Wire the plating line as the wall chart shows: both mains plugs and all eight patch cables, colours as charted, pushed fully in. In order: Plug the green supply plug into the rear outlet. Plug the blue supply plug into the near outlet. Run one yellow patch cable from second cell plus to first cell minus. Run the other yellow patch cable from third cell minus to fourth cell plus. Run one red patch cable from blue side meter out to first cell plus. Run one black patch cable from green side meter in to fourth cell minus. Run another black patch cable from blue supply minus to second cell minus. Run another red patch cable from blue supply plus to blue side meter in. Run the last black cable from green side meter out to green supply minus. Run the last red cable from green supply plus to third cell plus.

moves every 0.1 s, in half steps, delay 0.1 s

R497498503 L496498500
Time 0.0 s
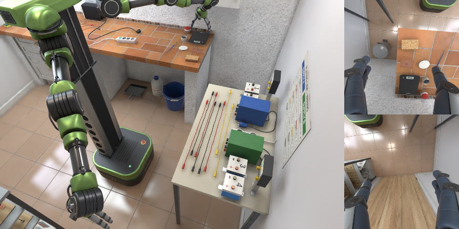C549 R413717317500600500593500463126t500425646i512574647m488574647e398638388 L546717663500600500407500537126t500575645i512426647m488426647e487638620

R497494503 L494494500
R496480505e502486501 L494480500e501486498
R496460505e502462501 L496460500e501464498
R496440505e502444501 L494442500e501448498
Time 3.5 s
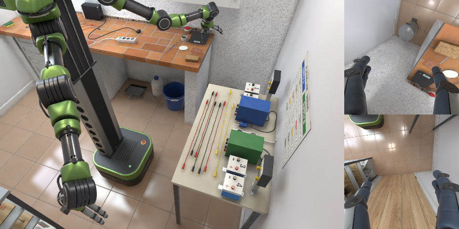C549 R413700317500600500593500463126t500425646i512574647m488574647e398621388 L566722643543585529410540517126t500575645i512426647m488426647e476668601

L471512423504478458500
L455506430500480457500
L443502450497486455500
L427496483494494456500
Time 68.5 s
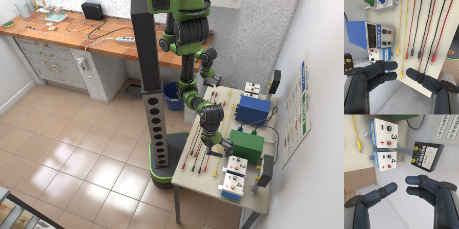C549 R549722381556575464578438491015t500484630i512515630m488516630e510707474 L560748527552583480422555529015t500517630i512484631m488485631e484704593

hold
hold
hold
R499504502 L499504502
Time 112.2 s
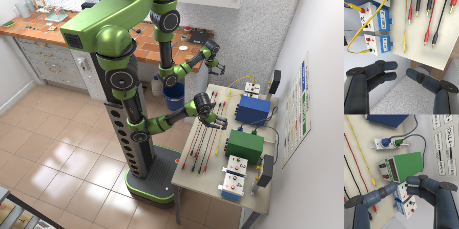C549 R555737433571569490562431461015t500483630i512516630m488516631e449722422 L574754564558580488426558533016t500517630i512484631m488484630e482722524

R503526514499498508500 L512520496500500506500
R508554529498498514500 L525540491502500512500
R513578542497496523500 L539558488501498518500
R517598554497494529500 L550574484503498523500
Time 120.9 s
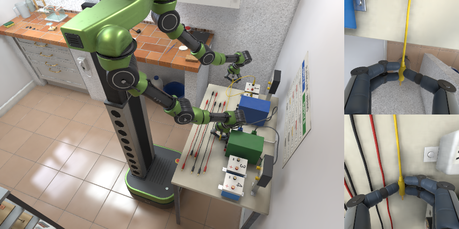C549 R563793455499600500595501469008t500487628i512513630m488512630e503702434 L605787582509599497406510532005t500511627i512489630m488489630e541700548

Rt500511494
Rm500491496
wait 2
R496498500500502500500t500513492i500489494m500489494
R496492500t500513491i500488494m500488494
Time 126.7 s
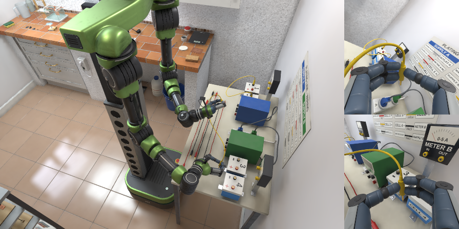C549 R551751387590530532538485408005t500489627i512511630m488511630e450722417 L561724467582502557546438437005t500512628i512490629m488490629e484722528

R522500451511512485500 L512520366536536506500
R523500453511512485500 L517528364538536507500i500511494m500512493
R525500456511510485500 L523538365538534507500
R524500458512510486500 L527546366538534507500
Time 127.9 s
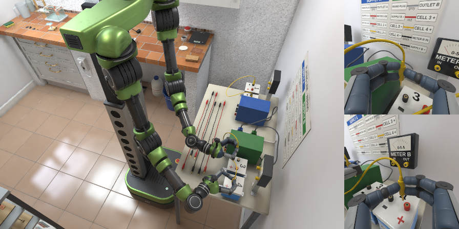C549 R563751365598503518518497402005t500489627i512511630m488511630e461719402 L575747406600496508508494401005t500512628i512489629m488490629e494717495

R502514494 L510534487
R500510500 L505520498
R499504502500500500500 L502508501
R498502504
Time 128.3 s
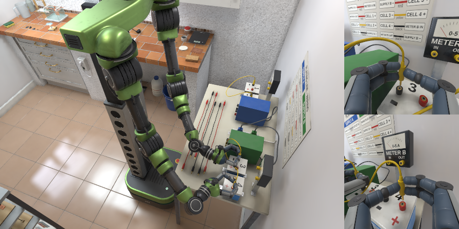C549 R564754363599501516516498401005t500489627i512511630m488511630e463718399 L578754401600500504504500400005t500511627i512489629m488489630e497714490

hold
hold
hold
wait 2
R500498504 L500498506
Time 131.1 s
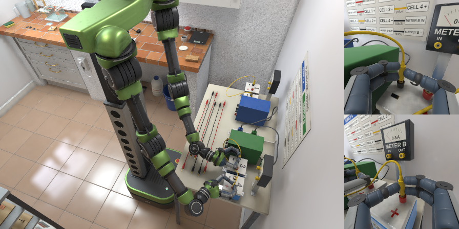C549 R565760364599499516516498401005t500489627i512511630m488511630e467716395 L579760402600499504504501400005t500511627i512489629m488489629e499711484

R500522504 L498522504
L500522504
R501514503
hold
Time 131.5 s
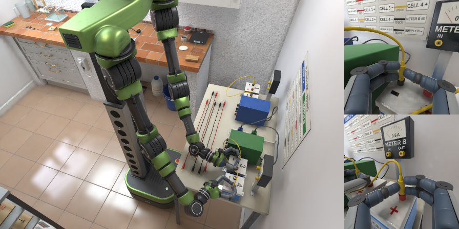C549 R565762364599499516516498401005t500489627i512511630m488511630e468715394 L579762402600499504504501400005t500511627i512489630m488489630e500710482

hold
hold
R501508503t500514490i500488493m500488492 L500510504
R501506503 L500506504
R501502503 L500502504
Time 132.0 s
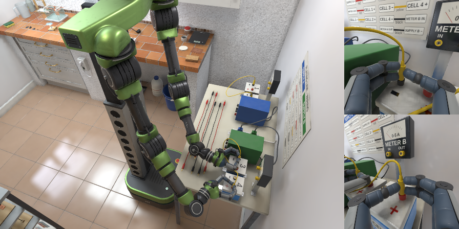C549 R565762364599499516516498401005t500489627i512511630m488511630e468715394 L579762402600499504504501400005t500511627i512489630m488489630e500710481

R500498504t500511493i500491495m500491495 L500500504t500486490
Rt500504498i500497499m500497499 L500498504t500490494i500508495m500508495
Rt500499500i500501500m500501500 Lt500499499i500501499m500500499
Rt500498500i500502500m500502500 Lt500506503i500495501m500495501
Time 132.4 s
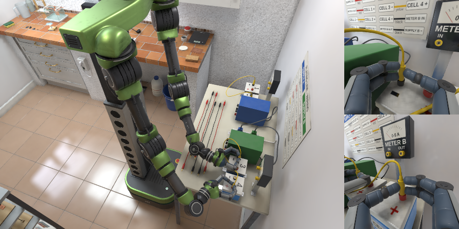C549 R565762364599500516516499401006t500489627i512512630m488512630e467716395 L579762402600500504504501400005t500511627i512489630m488489630e499711483

Rt500497500i500503500m500503500 Lt500507503i500495501m500494501
Lt500507503i500495501
Rt500498500 L498498504
Lt500501500i500499500m500499500
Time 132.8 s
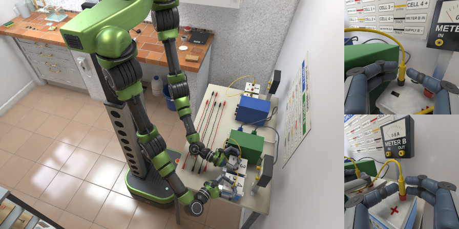C549 R565762364599500516516499401012t500486627i512515630m488515630e467716395 L579762402600500504504501400018t500518630i512484631m488483631e499711484

Rt500499501i500501500m500501500
R489498500t500498501 L490498503
R479496498m500501500 L480498502t500499500
R458492496t500498501m500501500 L458492502
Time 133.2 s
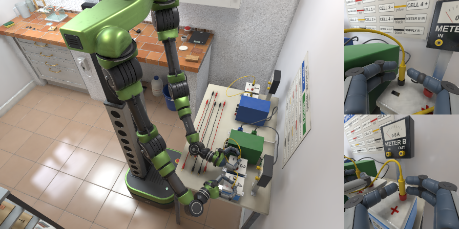C549 R564762364599500516516499401014t500484628i512516630m488516630e467716396 L578762402600500504504501400019t500519630i512483631m488483631e499711484

R440484493 L438484503t500499500
R421474491498500499500t500499501 L420470504496500500500
R413468490496500500500 L414456510491498501500
R419474491492500503500t500500501 L424446523482494501500t500499500i500501500m500501500
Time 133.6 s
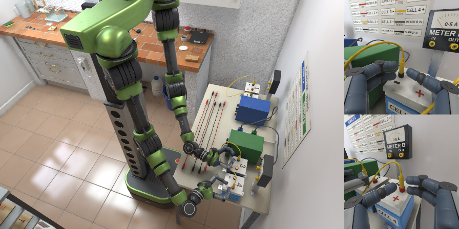C549 R555759362599500516516498401016t500483629i512516630m488516631e461718399 L569759402600500504504500400018t500518630i512483631m488483631e495714488

R432484492489498506500m500499500 L440442536472490504500
R449496492485498509500t500501500 L460440551463486506500
R459506494483498510500 L471442560456482506500
R463510496480498511500 L479444567454480507500
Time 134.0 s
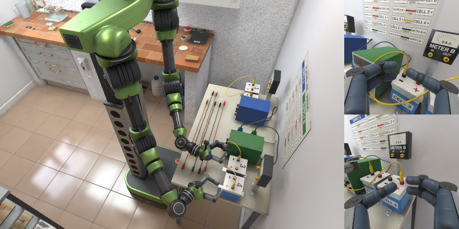C549 R544757360599505516517493402016t500483630i512516630m488516630e455720404 L559750407600504509509485401016t500517630i512484631m488484631e489718497

R465512496480498511500 L481448572453480509500
R466512499480498511500 L482452575453480509500
R467512502482498512500 L484458576453478509500
R470512505481498514500 L487466575453478509500
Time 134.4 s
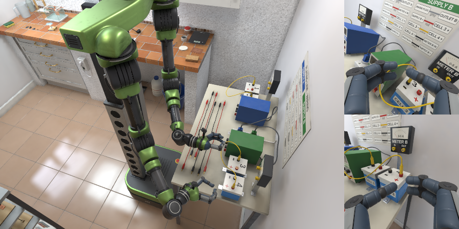C549 R538760360598513517519482403015t500483630i512516630m488515630e453721407 L556742420597513518522459411016t500517630i512484631m488484631e487721508

R471512508481498514500 L489474573453476509500
R474512511481498514500 L492480572453476509500
R475510514481498514500 L492486572455474510500
R477510514481496514500 L493492570455474510500
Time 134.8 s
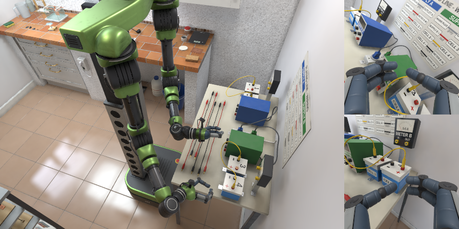C549 R535762360596521516521475405015t500483630i512516630m488515630e451721410 L555739429594523525533442426016t500517630i512484631m488484631e486721513

R478510517483496515500 L495498569455474510500
R479510519483496515500 L496504568455472510500
R481510520483496515500 L499510566456470508500
R482510523483496515500 L498514564456470508500
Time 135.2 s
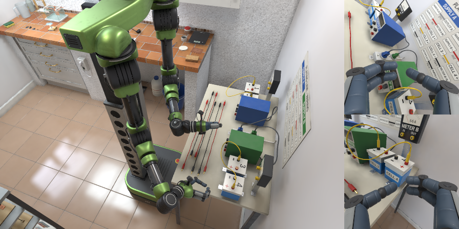C549 R531764363594531515526467409015t500483630i512516630m488515630e449722415 L554739442588536531548427451016t500517630i512484631m488484631e485722518

R482508523482494512500 L500516563456470506500
R483508525484494513500 L500520563456470506500
R483506525484494513500 L501522561457470504500
R485504526484494513500 L501524561457468504500
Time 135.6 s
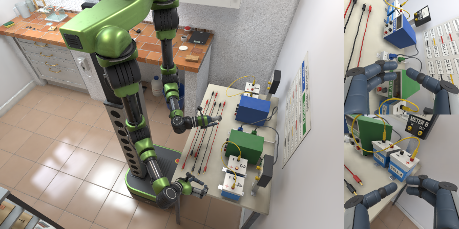C549 R528766366591538515530462413015t500483630i512516630m488515630e447722419 L554742450582546534555421475016t500517630i512484631m488484631e485722520

R486504524484494513500 L501526561457468504500
R486504524482494512500 L501528561458468502500
R485506526483494515500 L500530558458468502500
R485504526484494513500 L500530558458468502500
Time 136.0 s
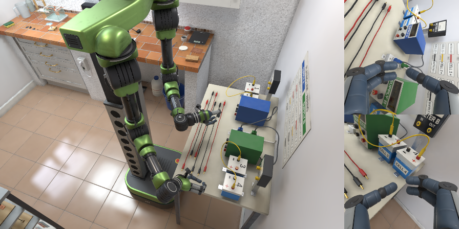C549 R526767369588546514536456417015t500483630i512516630m488515630e445722423 L554747459575556536558419503016t500517630i512484631m488484631e485722523

R485504526484494513500 L500530558458468502500
R486502524484494513500 L499530560458468502500
R486504524484494513500 L499528560458468502500
R486504524484494513500 L498528562458468502500
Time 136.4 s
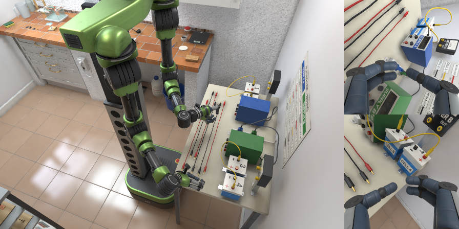C549 R524768374583554512543452424015t500483630i512516630m488515630e442722428 L554752469568566533556425535016t500517630i512484631m488484631e484722528

R486504524484494513500 L496528561458468502500
R486502524484494513500 L495526560458468502500
R484502524484494513500 L493526560458468502500
R485502522486494514500 L492524557457468504500
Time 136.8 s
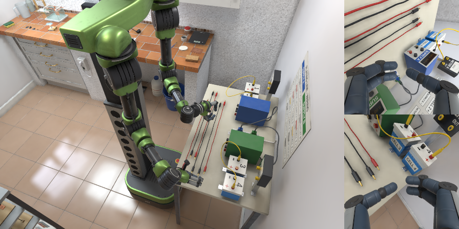C549 R522769377579560510548449429015t500483630i512516630m488515630e440721431 L554757478562573529549435558016t500517630i512484631m488484631e482722532

R484504524486494514500 L490524556457470504500
R485504522486494514500 L487522553459468505500
R485504522486494514500 L485522552460468503500
R484504524486492514500 L484520550460468503500
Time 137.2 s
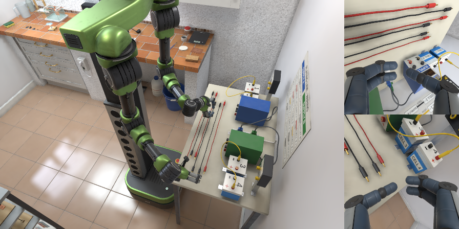C549 R519770380574567507554447435015t500483630i512516630m488515630e437721434 L552761486556580521539452579016t500517630i512484631m488484631e479721538

R485504522484492513500 L482518549460468503500
R484504524484494513500 L480518548459466505500
R482504523484494513500 L479518545459466505500
R482502523486494514500 L478516543462464504500
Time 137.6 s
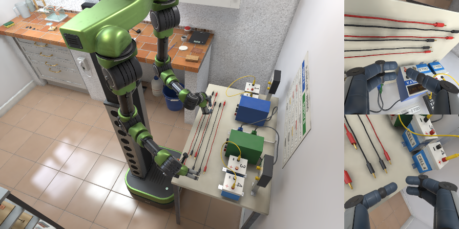C549 R517771383569572504560446441015t500483630i512516630m488515630e434720436 L549764494552585512524472593016t500517630i512484631m488484631e474720544

R482502523486494514500 L474516541462464504500
R482502523487494512500 L473516539464462504500
R482502523485494511500 L471516538464462504500
R480504522485492511500 L471516538464462504500
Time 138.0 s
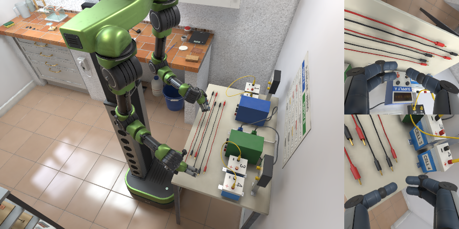C549 R514771387564577500566446448015t500483630i512516630m488515630e430719438 L546767500548588504505493600016t500517630i512484631m488484631e468718549

R478502521485494511500 L470514535464462503500
L468516535466460503500
R490500509494498504500 L469516533468460504500
R497500503 L476512522477470503500
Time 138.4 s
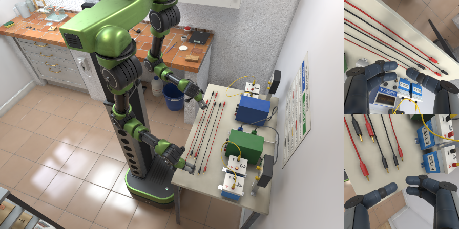C549 R511772390559580496570446454015t500483630i512516630m488515630e425718440 L541770505547588497484512598016t500517630i512484631m488484631e460715552

hold
hold
hold
hold
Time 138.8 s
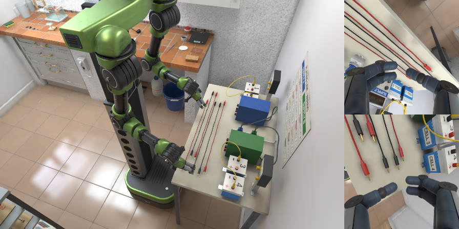C549 R511772390559581496571446454015t500483630i512516630m488515630e425718440 L539771507546588495474519594016t500517630i512484631m488484631e456713553

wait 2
R501500498 L500500500
L501500498
hold
R499500497
hold
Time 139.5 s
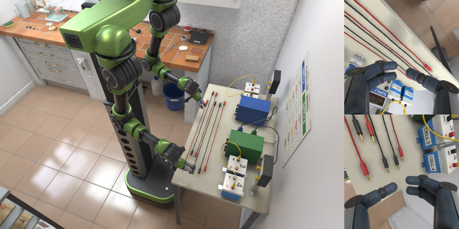C549 R511772390559581496571446454015t500483630i512516630m488515630e425718440 L539771507546589495474519594016t500517630i512484631m488484631e456713553

R498500499
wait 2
R500496500 L498496499
R500482500e501482498 L498484499e500482500
R500464500e501464498 L500464500e500464500
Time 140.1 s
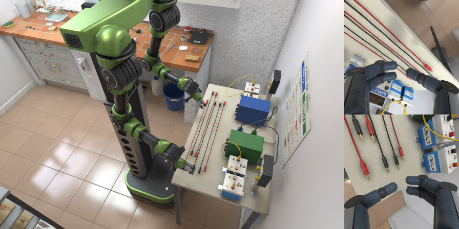C549 R511772390559581496571446454015t500483630i512516630m488515630e425718440 L539771507546589495474519594016t500517630i512484631m488484631e456713553

R500446500e501448498 L500446500e500448500
R499436502e500444500 L500436500e500442500
R497434501e500442500 L500434500e500442500
R497442501e500442500 L500442500e500442500
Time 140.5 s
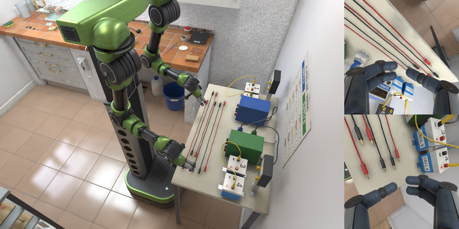C549 R511762390559580496571446454015t500483630i512516630m488515630e425709440 L539761507546589495474519595016t500517630i512484631m488484631e456705553

R498460499e500452500 L499460502e500450500
hold
R500492500
hold
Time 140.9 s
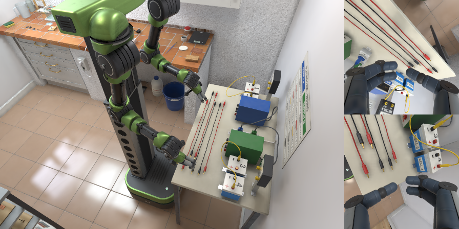C549 R511757390559581496571446454015t500483630i512516630m488515630e425703440 L539756507546589495474519594016t500517630i512484631m488484631e456698553

L498498499
hold
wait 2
B502503499
B507511494
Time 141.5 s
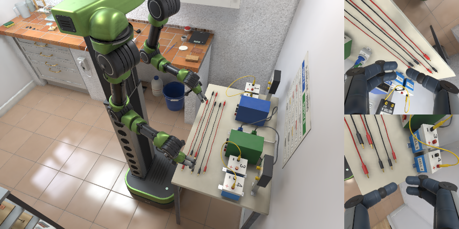C549 R511757390559581496571446454015t500483630i512516630m488515630e425703440 L539756507546589495474519595016t500517630i512484631m488484631e456698553

B515523488
B522535483
B528544479
B532549475
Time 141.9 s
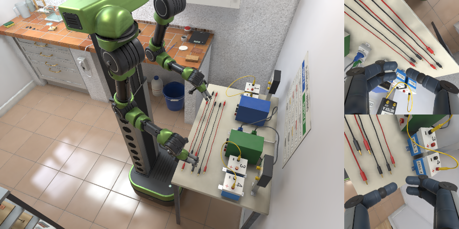C549 R519757396559580494568446451015t500483630i512516630m488515630e436703450 L552756512546588493478519596016t500517630i512484631m488484631e472698562

B534551474
B533550475
B530546477
B525538480
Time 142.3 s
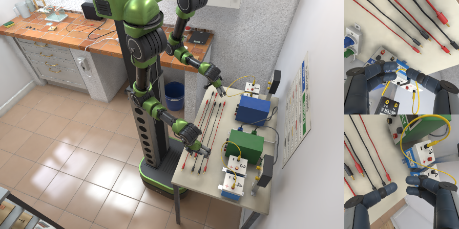C549 R534757406558581489565446446015t500483630i512516630m488515630e455703466 L576757519545589489485520597016t500517630i512484631m488484631e499698575

B518527486
B510516492
hold
hold
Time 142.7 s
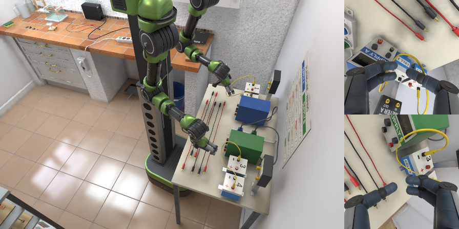C549 R540757409558581487563446444015t500483630i512516630m488515630e462703471 L585757521544589488488520597016t500517630i512484631m488484631e509698579

hold
hold
hold
hold
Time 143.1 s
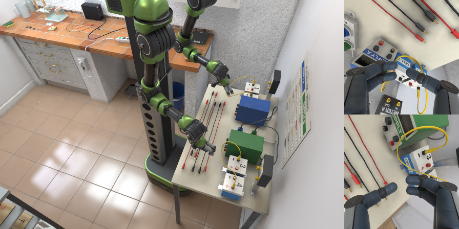C549 R538757408558580487563446444015t500483630i512516630m488515630e461703471 L583756520545588488488519597016t500517630i512484631m488484631e509698579

R502504501499498502500 L499502502497496501500
R494508498500498506500 L489504500495490502500
R490518494500496511500 L478506500491480507500
R486528492498492514500 L470512499485472509500
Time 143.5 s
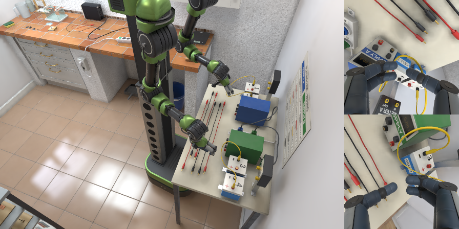C549 R539758409557581488564447445015t500483630i512516630m488515630e462703471 L583757521545589488485521597016t500517630i512484631m488484631e509698579

R484536491499490519500 L466518499484464513500
R485540494498490521500 L468526498481460514500
R487542495498490521500 L471532497483458515500
R489542495498488521500 L474536494483458515500
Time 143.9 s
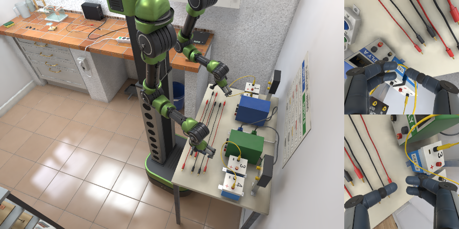C549 R536765407548587490573454449015t500483630i512516630m488515630e464704467 L578760520541590488463528588016t500517630i512484631m488484631e508698578

R490544494497488523500 L477536493483456515500
R490544492497488523500 L480536490483456515500
R491544490497488523500 L484536487483456515500
R491544490498488521500 L486534486483456515500
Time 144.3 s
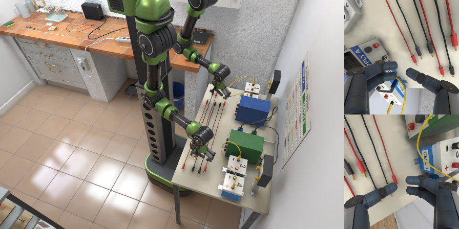C549 R535771406539592491580461454015t500483630i512516630m488515630e466705464 L575766519537592489443532576016t500517630i512484631m488484631e508699576

R493544491496488520500 L490534483485456515500
R493542491496488520500 L492534482485456515500
R496538490498488521500 L493536480485456515500
R496534488500488522500 L493534480486456514500
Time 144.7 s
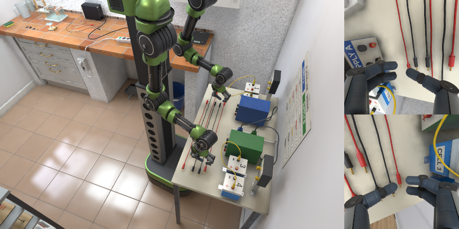C549 R533779404528596492588471461015t500483630i512516630m488515630e470706459 L573772516532594490422532554016t500517630i512484631m488484631e508701571

R500532489502490522500 L494530482487462512500
R501528492502492522500 L495524485489468511500
R503524493501496518500 L495516491492478508500
R503520497503498514500 L498508495
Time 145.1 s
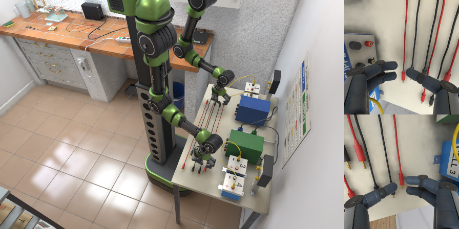C549 R533784403517598494592482465015t500483630i512516630m488515630e475707454 L572776513528595490412530536016t500517630i512484631m488484631e509701568

R503516497
hold
R500506500501500503500
hold
